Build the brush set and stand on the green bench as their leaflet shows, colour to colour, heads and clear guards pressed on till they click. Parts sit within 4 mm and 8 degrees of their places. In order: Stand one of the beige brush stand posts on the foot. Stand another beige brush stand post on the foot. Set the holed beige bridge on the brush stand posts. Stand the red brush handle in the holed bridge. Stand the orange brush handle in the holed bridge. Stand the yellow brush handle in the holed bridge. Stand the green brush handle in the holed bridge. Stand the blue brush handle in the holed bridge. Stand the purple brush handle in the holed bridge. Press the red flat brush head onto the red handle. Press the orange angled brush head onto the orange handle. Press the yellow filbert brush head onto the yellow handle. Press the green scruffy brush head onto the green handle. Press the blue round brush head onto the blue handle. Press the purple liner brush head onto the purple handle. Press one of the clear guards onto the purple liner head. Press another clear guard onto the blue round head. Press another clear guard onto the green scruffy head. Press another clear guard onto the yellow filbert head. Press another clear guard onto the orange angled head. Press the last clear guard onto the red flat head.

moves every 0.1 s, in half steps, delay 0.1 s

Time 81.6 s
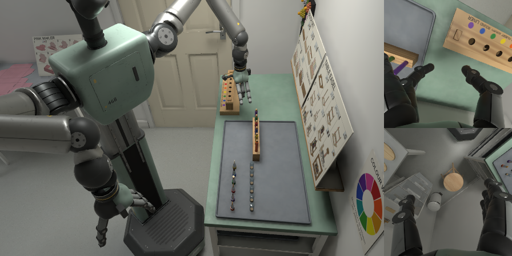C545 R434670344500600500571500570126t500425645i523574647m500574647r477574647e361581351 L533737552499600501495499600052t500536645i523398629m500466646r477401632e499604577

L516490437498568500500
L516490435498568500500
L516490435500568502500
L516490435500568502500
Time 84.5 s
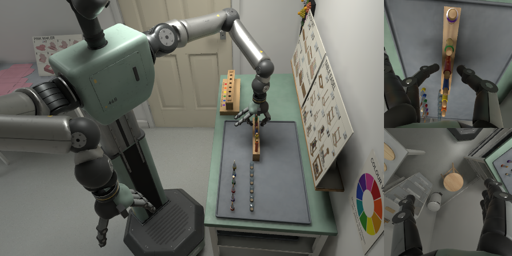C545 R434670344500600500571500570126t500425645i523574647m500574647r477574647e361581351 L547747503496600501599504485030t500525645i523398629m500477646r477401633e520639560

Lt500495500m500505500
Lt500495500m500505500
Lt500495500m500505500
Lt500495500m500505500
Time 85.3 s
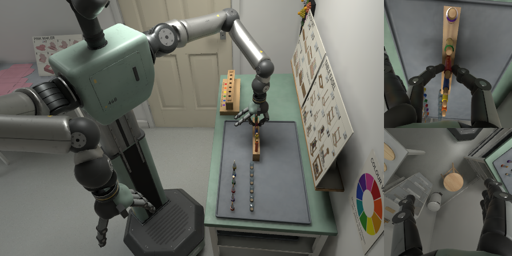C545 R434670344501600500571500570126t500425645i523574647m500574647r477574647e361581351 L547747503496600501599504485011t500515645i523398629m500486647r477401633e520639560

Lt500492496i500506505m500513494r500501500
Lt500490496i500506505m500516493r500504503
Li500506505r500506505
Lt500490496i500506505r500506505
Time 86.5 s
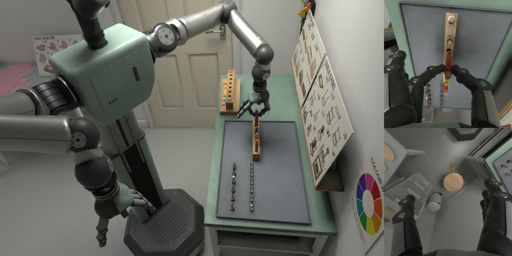C545 R434670344500600500571500570126t500425645i523574647m500574647r477574647e361581351 L546725505497600501599503485009t500515644i523419644m500488646r477414642e517628565

L476416542i500503501r500501501
L467442561r500504502e450432540
L457472581r500503501e436428545
L452494592r500499499e428422540
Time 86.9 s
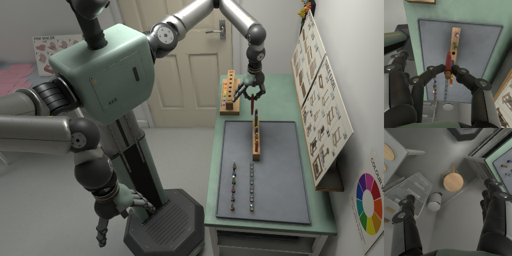C545 R434670344500600500571500570126t500425645i523574647m500574647r477574647e361581351 L540713518497600501599503485009t500515644i523422645m500488646r477418644e505612574

L451502596r500501500e429428530
L453504596r500503501e430438524
L458504595e432448520
L461504597500498500500r500504502e434456516
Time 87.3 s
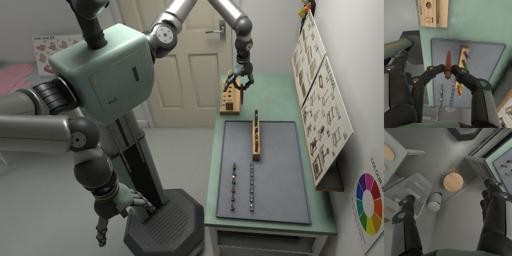C545 R434670344501600500571500570126t500425645i523574647m500574647r477574647e361581351 L530714539496600501599504486009t500515644i523422645m500488646r477420644e489597580

L465504599e441464511
L469504602e447470509
L473504606
L479504605
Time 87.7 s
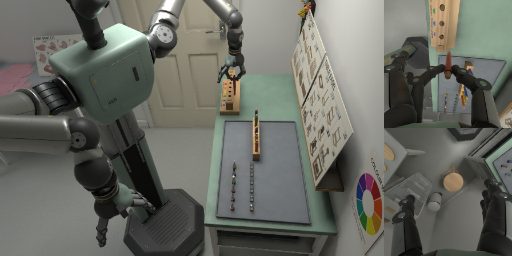C545 R434670344501600500571500570126t500425645i523574647m500574647r477574647e361581351 L524715562496600500599504486009t500515644i523422645m500488646r477422645e477590582

L485506603
L489506605
L495504606
L501504604e497510506
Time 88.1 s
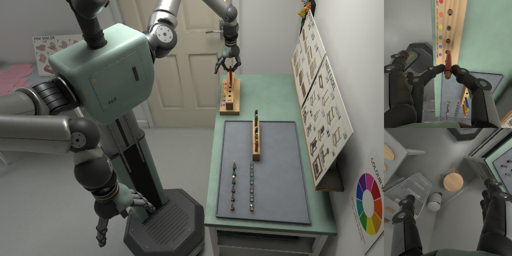C545 R434670344501600500571500570126t500425645i523574647m500574647r477574647e362581351 L522717585496600500599504487009t500515644i523422645m500488646r477422645e473589582

L505506605e505518506
L507508601
L508508597
L507512581
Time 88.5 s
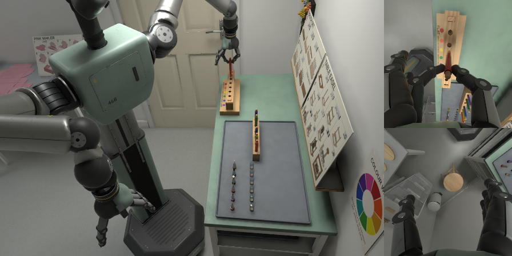C545 R434670344501600500571500570126t500425645i523574647m500574647r477574647e362582351 L524719608496600500599504487009t500515644i523422645m500488646r477422645e476593584

L505516553
L502514526
L499504508
L496498502
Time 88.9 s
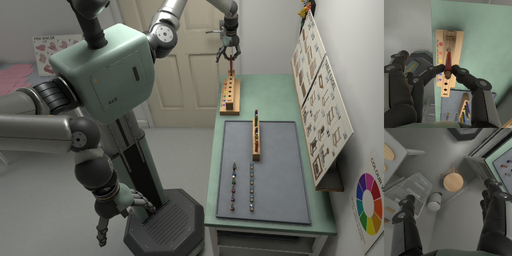C545 R434670344500600500571500570126t500425645i523574647m500574647r477574647e361582351 L526722615496600500599504487009t500515644i523422645m500488646r477422645e479597584

hold
hold
L498508502
L498516504500500502500
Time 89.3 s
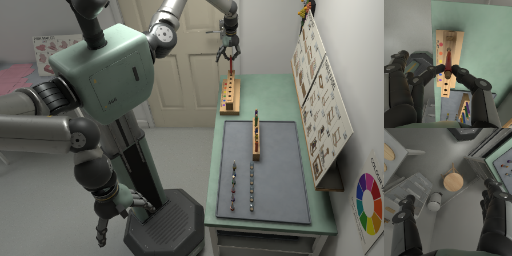C545 R434670344501600500571500570126t500425645i523574647m500574647r477574647e361582351 L525723615496600500599504487009t500515644i523422645m500488646r477422645e480598584

L498524502
L498528502
L496540500
L496550500
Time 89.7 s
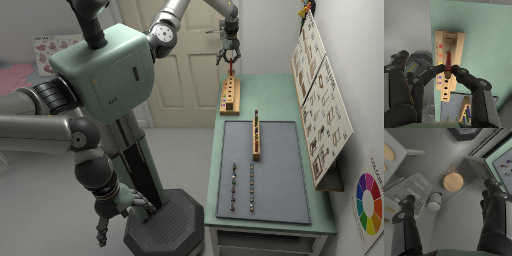C545 R434670344500600500571500570126t500425645i523574647m500574647r477574647e362582351 L525730616495600500599505487009t500515644i523422645m500488646r477422645e483603585

L498552500
L496548500
L496538500e512530503
L496528500e508524503
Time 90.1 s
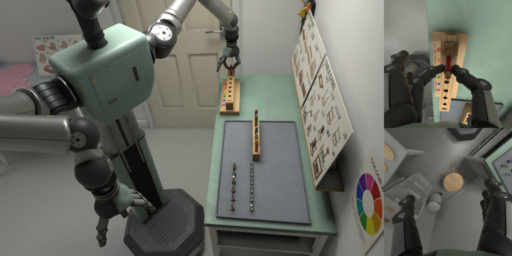C545 R434670344501600500571500570126t500425645i523574647m500574647r477574647e361581351 L525741615495600500599505486009t500515644i523422645m500488646r477422645e486610585

L496522502e508520501
L496518500e508520501
L498508500
hold
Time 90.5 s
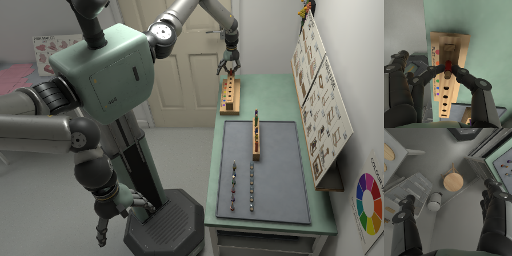C545 R434670344501600500571500570126t500425645i523574647m500574647r477574647e361582351 L525745616495600500599505487009t500514644i523422645m500488646r477422645e488613585

hold
Lt500493497m500512495
L496498500t500498499m500504498
L496496500t500501500m500499500
hold
L498496500t500501500
L498492500t500501500m500499500
